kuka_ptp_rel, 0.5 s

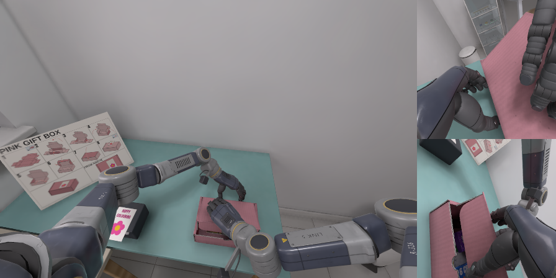R joints 30 67 -129 117 -8 -58 70, 371 13 836, 37 1 -93, 55 80 23, 96, tips 19 -13 123, 18 109 122, 4 106 125, -12 107 122, -28 104 102. L joints 16 61 -90 46 119 -63 -68, 486 -18 780, -30 -14 -94, -7 99 -13, 61, tips 15 -10 125, 20 -85 126, 4 -88 125, -12 -90 122, -27 -90 109. Torso joints 578. Base. Camera 117 14 1447, 74 13 -66, 17 -99 0

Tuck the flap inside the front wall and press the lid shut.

R: PTP_REL {A1 0.13, A2 0.18, A3 -0.07, A4 -0.09, A5 0.23, A6 0.76, A7 -0.37}
R: GRIP(89.5)
R: SET_thumb({thumb_x -1.6, thumb_y 0.3, thumb_z 0.2})
R: SET_index({index_x 1.0, index_y -3.0, index_z 0.8})
L: GRIP(71.2)
L: SET_thumb({thumb_x 0.1, thumb_y 4.3, thumb_z 0.0})
L: SET_index({index_x 0.3, index_y -5.6, index_z -0.8})
L: SET_middle({middle_x 0.0, middle_y -2.2, middle_z 0.0})
L: SET_ring({ring_x -0.5, ring_y -2.0, ring_z 0.0})
L: SET_little({little_x 0.0, little_y -1.1, little_z 0.2})
